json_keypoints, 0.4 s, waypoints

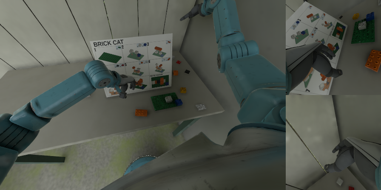R 739 -580 283, 69 39 -60, 45 -89 -6, 34, tips 15 13 125, 15 80 125, 6 44 75. L 497 -95 80, 0 1 -100, -57 82 1, 53, tips 15 -13 125, 21 -81 125, 4 -80 125. Base. Camera 184 -31 486, 53 -25 -81, -43 -90 0
{"right": {"points": [655.9, -627.1, 355.9, 727.2, -555.8, 285.3, 751.4, -604.2, 281.7], "thumb": [15.3, 12.8, 124.6], "index": [15.3, 80.3, 125.4], "middle": [5.9, 43.7, 74.7]}, "left": {"points": [497.3, -96.8, 199.9, 476.6, -65.2, 80.3, 517.9, -125.0, 79.4], "thumb": [15.0, -12.9, 124.5], "index": [20.7, -80.8, 125.4], "middle": [4.4, -80.3, 124.9]}, "base": [0.0, 0.0, 0.000]}

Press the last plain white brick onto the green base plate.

{"right": {"points": [642.8, -600.6, 194.2, 723.3, -551.8, 115.0, 736.1, -604.5, 114.1], "thumb": [15.3, 13.0, 124.7], "index": [15.3, 80.6, 125.5], "middle": [5.9, 42.9, 74.2]}, "left": {"points": [497.6, -96.7, 199.6, 476.8, -65.2, 80.1, 518.1, -124.8, 79.2], "thumb": [15.1, -12.9, 124.6], "index": [20.6, -80.5, 125.4], "middle": [4.3, -80.1, 124.9]}, "base": [0.0, 0.1, 0.000]}
